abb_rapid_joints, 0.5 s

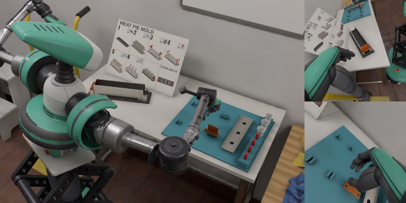R joints 109 75 -97 106 90 -55 6, 540 -289 105, 0 2 -100, 89 45 1, 20, tips 15 29 124, 24 64 125, 6 64 125, -10 40 66, -22 39 59. L joints 107 117 -71 105 134 -105 -44, 245 461 229, -19 -15 -97, -62 78 0, 96, tips 15 12 123, 21 -106 124, 4 -106 125, -13 -107 122, -28 -104 102. Torso joints 217. Base. Camera -377 -1020 1105, 50 59 -63, 77 -63 2
T_ROB_R: MoveAbsJ [108.5,75.2,-96.6,106.3,90.5,-54.5,5.5], vmax, fine, tool0;
T_ROB_R: g_MoveTo 19.9;
T_ROB_R: Set_thumb [14.6,29.3,124.3];
T_ROB_R: Set_index [24.2,64.2,125.1];
T_ROB_R: Set_middle [5.9,64.3,124.8];
T_ROB_R: Set_ring [-9.8,40.1,65.7];
T_ROB_R: Set_little [-21.7,39.1,59.4];
T_ROB_L: MoveAbsJ [107.0,117.1,-70.9,105.4,133.7,-104.7,-43.6], vmax, fine, tool0;
T_ROB_L: g_MoveTo 96.0;
T_ROB_L: Set_thumb [15.1,12.0,123.1];
T_ROB_L: Set_index [21.1,-105.7,124.2];
T_ROB_L: Set_middle [4.0,-106.2,125.3];
T_ROB_L: Set_ring [-12.5,-106.9,121.6];
T_ROB_L: Set_little [-28.1,-104.4,102.2];
Set_torso [217.0];
Set_base [0.0,0.0,0.0];

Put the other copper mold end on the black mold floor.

T_ROB_R: MoveAbsJ [106.8,75.8,-96.6,102.1,86.1,-53.9,9.6], vmax, fine, tool0;
T_ROB_R: g_MoveTo 19.7;
T_ROB_R: Set_thumb [14.8,29.2,124.3];
T_ROB_R: Set_middle [6.2,63.5,125.1];
T_ROB_R: Set_ring [-9.8,40.1,65.9];
T_ROB_R: Set_little [-21.3,39.4,59.3];
T_ROB_L: MoveAbsJ [107.0,117.1,-70.8,105.4,133.8,-104.7,-43.6], vmax, fine, tool0;
Set_base [0.1,0.0,0.0];
